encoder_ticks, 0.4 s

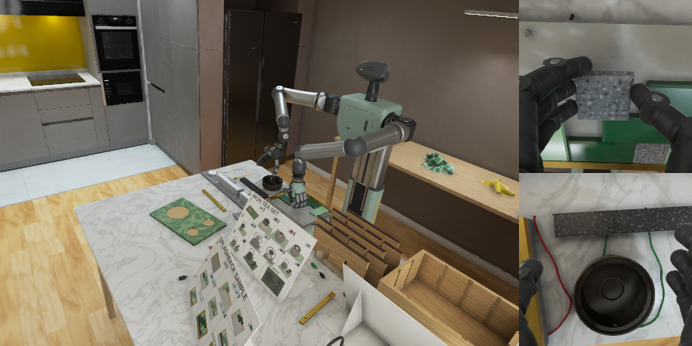R joints 98 65 -118 127 -62 -33 -124, 488 -321 154, 42 -8 -91, -1 -100 9, 114, tips 0 -66 145, 23 65 147, 0 65 146, -23 65 147. L joints 86 0 -112 76 -69 1 -107, 512 -33 74, -1 2 -100, -6 -100 -2, 46, tips 0 31 144, 23 -20 144, 0 -33 147, -23 -32 147. Torso joints 892. Base. Camera 1661 1023 1080, -56 -68 -47, -79 61 7
3162,2784,708,3493,1343,1669,639,114,0,-66,145,23,65,147,0,65,146,-23,65,147,3028,2048,774,2911,1264,2064,834,46,0,31,144,23,-20,144,0,-33,147,-23,-32,147,892,0,0,2048

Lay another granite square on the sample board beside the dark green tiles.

3162,2784,708,3492,1344,1669,638,114,0,-66,145,23,65,147,0,65,147,-23,65,147,3000,2056,761,2948,1281,2021,861,31,0,13,140,23,-20,144,0,-19,144,-23,-19,144,893,0,0,2048
